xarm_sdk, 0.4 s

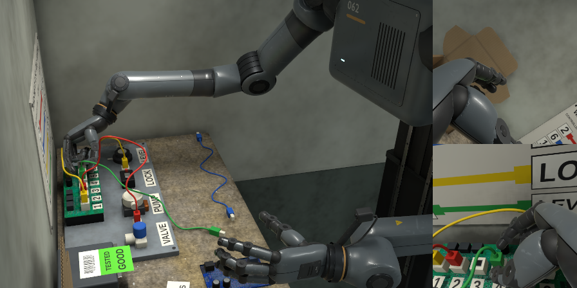R 629 -392 85, 15 67 -73, 94 -32 -9, 13, tips 17 26 124, 25 67 125, 6 44 74, -13 40 67. L 446 138 218, 47 -88 8, -88 -47 -4, 96, tips 17 13 122, 29 -106 123, 6 -107 125, -18 -107 121. Base. Camera 788 773 788, -36 -80 -49, -92 40 2
right.set_servo_cartesian([628.8, -391.8, 85.2, -172.8, -42.7, 66.4])
right.set_gripper_position(114)
right.move_thumb(16.7, 25.7, 123.9)
right.move_index(25.3, 66.6, 125.1)
right.move_middle(5.6, 43.6, 74.5)
right.move_ring(-13.1, 40.0, 66.6)
left.set_servo_cartesian([446.0, 137.8, 218.2, -28.4, -84.9, 146.4])
left.set_gripper_position(850)
left.move_thumb(16.8, 12.6, 122.0)
left.move_index(29.1, -106.0, 123.5)
left.move_middle(5.6, -106.9, 124.6)
left.move_ring(-18.0, -107.0, 121.0)
base.move(0.0, 0.0, 0.0)

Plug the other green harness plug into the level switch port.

right.set_servo_cartesian([615.4, -402.2, 130.2, -172.9, -42.6, 66.9])
right.set_gripper_position(106)
right.move_thumb(16.8, 25.9, 124.0)
right.move_index(25.4, 66.9, 125.2)
right.move_middle(5.6, 43.9, 75.1)
right.move_ring(-13.2, 40.0, 66.7)
left.set_servo_cartesian([445.9, 137.7, 218.2, -28.5, -84.9, 146.4])
base.move(-0.1, 0.0, 0.0)
